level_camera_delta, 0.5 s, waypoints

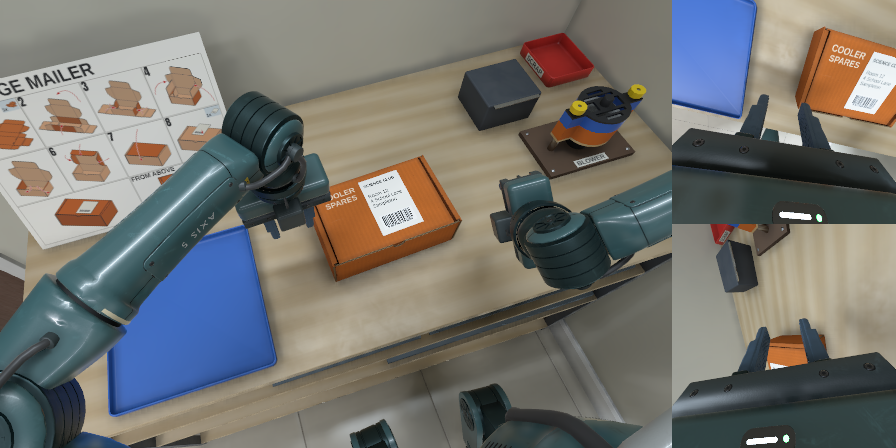R 239 517 304, 13 71 69, 27 64 -71, 40. L -87 496 265, -2 100 6, 94 0 35, 40. Base. Camera 678, -4 88 47, 100 5 0

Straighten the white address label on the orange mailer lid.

done
